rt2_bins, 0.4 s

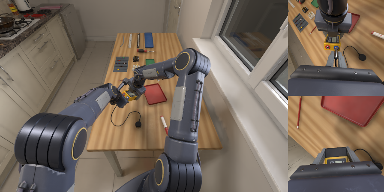R 565 -396 94, 33 6 -94, -94 -9 -33, 65. L 510 -293 172, 33 -51 -80, -94 -9 -33, 12. Camera 35 -53 750, 53 -43 -73, -63 -78 0

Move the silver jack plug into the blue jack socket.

0 128 128 128 128 128 128 128 133 115 116 128 128 128 254
